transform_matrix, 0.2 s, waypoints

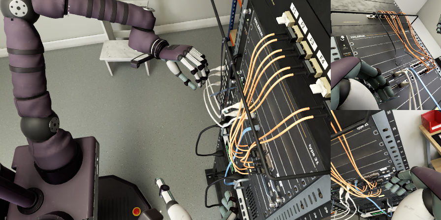R 510 -139 1299, 6 81 -58, 92 -27 -29, 114, tips 15 -24 137, 21 109 141, 4 109 141, -13 110 136, -28 111 118. L 575 219 1148, 51 -65 -57, -48 34 -81, 21, tips 15 -24 140, 21 -60 141, 4 -60 140, -12 -61 136, -27 -64 121. Camera 489 -269 1803, -2 53 -85, 99 -11 -9
right matrix: 0.392 0.918 0.061 0.510 0.515 -0.274 0.812 -0.139 0.762 -0.287 -0.580 1.299; gripper: 0.114; thumb: 0.015 -0.024 0.137; index: 0.021 0.109 0.141; middle: 0.004 0.109 0.141; ring: -0.013 0.110 0.136; little: -0.028 0.111 0.118
left matrix: -0.717 -0.478 0.507 0.575 -0.683 0.337 -0.648 0.219 0.139 -0.811 -0.568 1.148; gripper: 0.021; thumb: 0.015 -0.024 0.140; index: 0.021 -0.060 0.141; middle: 0.004 -0.060 0.140; ring: -0.012 -0.061 0.136; little: -0.027 -0.064 0.121

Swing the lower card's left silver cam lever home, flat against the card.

right matrix: 0.391 0.918 0.061 0.510 0.515 -0.274 0.813 -0.139 0.763 -0.286 -0.580 1.299
left matrix: -0.708 -0.468 0.529 0.587 -0.693 0.317 -0.647 0.219 0.135 -0.825 -0.549 1.145; gripper: 0.013; thumb: 0.015 -0.029 0.140; index: 0.021 -0.055 0.141; middle: 0.004 -0.056 0.140; ring: -0.013 -0.056 0.136; little: -0.027 -0.059 0.121
